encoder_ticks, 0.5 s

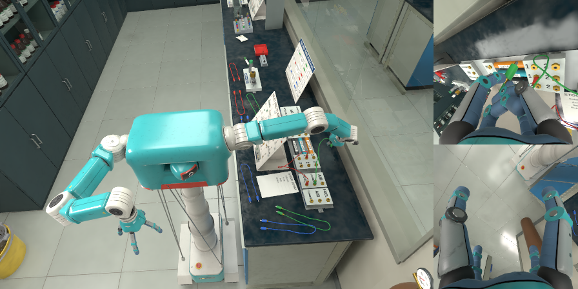R joints 86 40 -46 103 99 -115 -8, 401 -120 1290, 0 0 -100, 0 100 0, 126, tips 0 -73 123, 72 0 123, 0 72 123, -72 0 123. L joints -24 103 -83 59 -22 48 -56, -191 792 1022, -53 -8 -85, 76 40 -51, 0, tips 0 -17 97, 9 0 124, 0 16 70, -7 0 123. Torso joints 616. Base. Camera 849 227 2226, -67 -5 -74, 3 100 -8
3023,2501,1520,3216,3174,743,1961,126,0,-73,123,72,0,123,0,72,123,-72,0,123,1774,3219,1106,2722,1798,2598,1416,0,0,-17,97,9,0,124,0,16,70,-7,0,123,616,0,0,2048

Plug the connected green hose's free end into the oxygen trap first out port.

3022,2502,1520,3216,3174,743,1961,126,0,-73,123,72,0,123,0,72,123,-72,0,123,1858,3144,1108,2746,1588,2717,1552,0,0,-23,85,-2,0,119,0,18,79,4,0,116,616,0,0,2048
